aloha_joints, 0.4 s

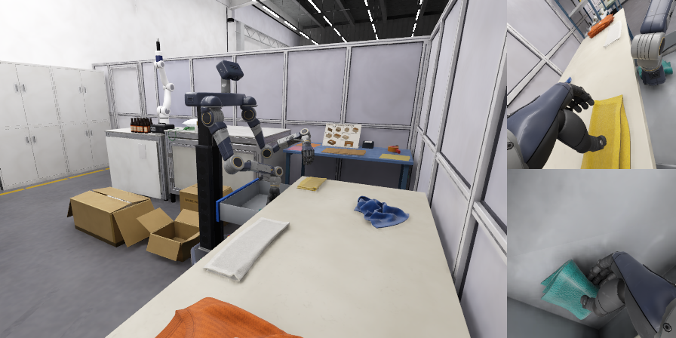R joints 2 33 -74 58 17 -87 -31, 399 -102 700, 8 -85 -52, 7 53 -85, 28, tips 15 25 124, 21 68 125, 4 68 125, -12 68 122, -28 70 109. L joints 27 30 -5 83 56 -101 -70, 507 220 934, 12 -24 -96, -42 87 -26, 61, tips 15 -9 124, 21 -84 125, 4 -84 125, -13 -85 122, -27 -87 109. Torso joints 619. Base. Camera 1049 -1475 1346, -47 85 -25, 88 48 1
[0.477, 0.525, -0.084, 1.446, 0.981, -1.762, -1.220, 0.63, 0.015, -0.009, 0.124, 0.021, -0.084, 0.125, 0.004, -0.084, 0.125, -0.013, -0.085, 0.122, -0.027, -0.087, 0.109, 0.040, 0.577, -1.288, 1.014, 0.293, -1.510, -0.533, 0.29, 0.015, 0.025, 0.124, 0.021, 0.068, 0.125, 0.004, 0.068, 0.125, -0.012, 0.068, 0.122, -0.028, 0.070, 0.109, 0.619, 0.000, 0.000, 0.000]

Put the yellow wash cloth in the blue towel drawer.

[0.477, 0.525, -0.085, 1.447, 0.981, -1.762, -1.219, 0.63, 0.015, -0.009, 0.124, 0.021, -0.084, 0.125, 0.004, -0.085, 0.125, -0.013, -0.085, 0.122, -0.027, -0.087, 0.109, 0.014, 0.577, -1.237, 1.081, 0.341, -1.481, -0.530, 0.29, 0.014, 0.025, 0.124, 0.021, 0.068, 0.125, 0.004, 0.068, 0.125, -0.012, 0.069, 0.122, -0.027, 0.070, 0.109, 0.619, 0.000, 0.000, 0.000]
